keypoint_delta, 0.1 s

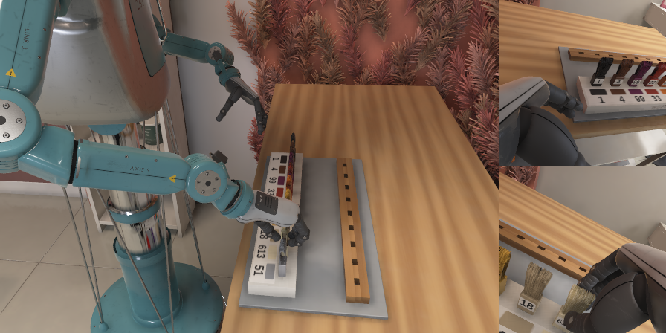R 45 538 604, 15 95 28, 98 -10 -19, 13, tips 15 33 123, 21 61 125, 4 62 124. L -44 522 1053, -24 60 -76, -96 -27 8, 96, tips 15 12 123, 21 -106 124, 4 -106 125. Base. Camera 620, -2 53 85, 100 3 0

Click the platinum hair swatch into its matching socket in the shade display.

R498456487477502505523498496t500486501i500514501m500514501 L500500500 B500500500
